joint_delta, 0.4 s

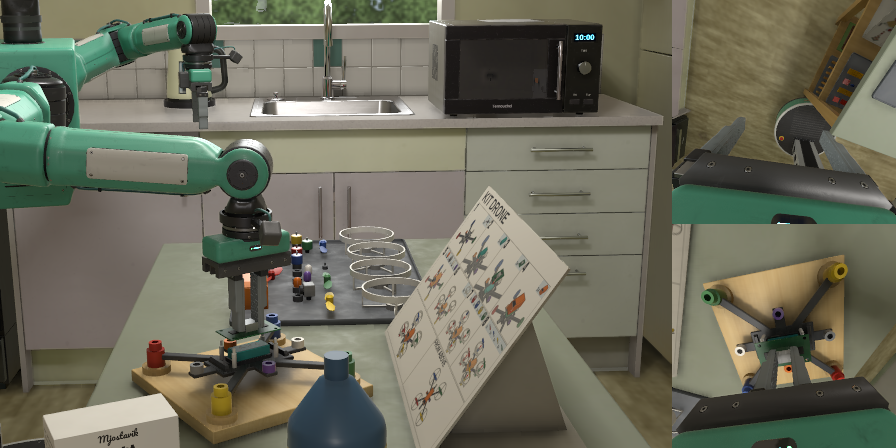R joints 86 103 -90 89 -89 86 55, 355 -754 892, -1 0 -100, -94 -35 1, 19. L joints 107 65 -90 130 106 -97 66, 417 276 1023, 0 0 -100, 0 -100 0, 110. Torso joints 565. Base. Camera 158 -2013 1341, 24 94 -24, 97 -25 -1

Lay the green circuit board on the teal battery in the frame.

R497501497502501495501494 B500500500
